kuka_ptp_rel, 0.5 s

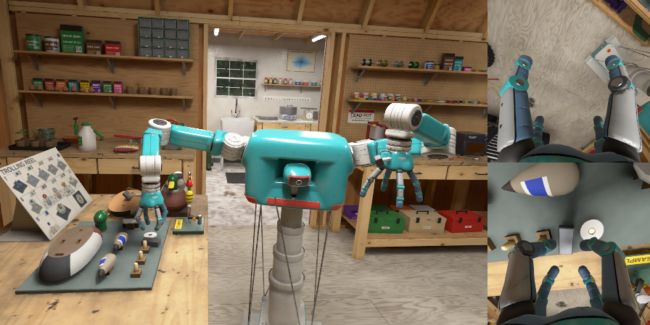R joints 65 96 -74 105 -82 74 62, 402 -490 89, 0 0 -100, -78 62 0, 51, tips 0 -33 123, 31 0 123, 0 31 123, -31 0 123. L joints 99 57 -66 81 -76 106 -42, 509 248 300, 0 0 -100, 0 -100 0, 126, tips 0 73 123, 73 0 123, 0 -73 123, -73 0 123. Torso joints 412. Base. Camera 1383 -37 569, -96 -14 -23, -15 99 4

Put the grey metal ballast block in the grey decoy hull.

R: PTP_REL {A1 -2.24, A2 -2.16, A3 -1.01, A4 -1.90, A5 -1.67, A6 -2.78, A7 1.64}
R: GRIP(59.7)
R: SET_thumb({thumb_x 0.0, thumb_y -1.4, thumb_z -0.1})
R: SET_index({index_x 1.3, index_y 0.0, index_z -0.2})
R: SET_middle({middle_x 0.0, middle_y 1.3, middle_z -0.2})
R: SET_ring({ring_x -1.3, ring_y 0.0, ring_z -0.2})
L: PTP_REL {A1 -0.01, A2 0.07, A3 0.02, A4 0.10, A5 0.02, A6 -0.01, A7 0.03}
